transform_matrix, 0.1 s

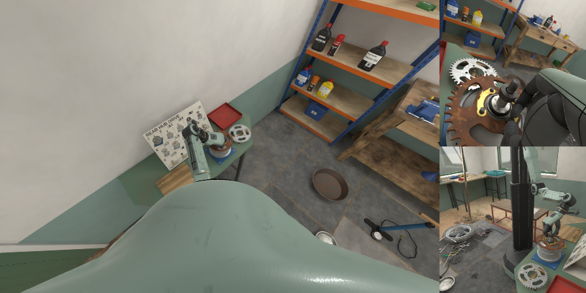R 637 -20 141, 15 -6 -99, 7 -99 7, 1, tips 23 41 129, 24 69 131, 8 53 79, -13 50 70. Base. Head -3 58. Camera 98 -4 975, 53 -3 -85, -5 -100 0
matrix: 0.986 0.071 0.148 0.637 0.081 -0.995 -0.063 -0.020 0.143 0.075 -0.987 0.141; gripper: 0.001; thumb: 0.023 0.041 0.129; index: 0.024 0.069 0.131; middle: 0.008 0.053 0.079; ring: -0.013 0.050 0.070
base: 0.000 0.000 0.000
head: -0.055 1.013

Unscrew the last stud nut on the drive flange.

matrix: 0.964 -0.239 0.113 0.637 -0.228 -0.968 -0.104 -0.017 0.134 0.075 -0.988 0.142; gripper: 0.005; thumb: 0.023 0.038 0.129; index: 0.024 0.074 0.131; middle: 0.008 0.053 0.082; ring: -0.013 0.049 0.072
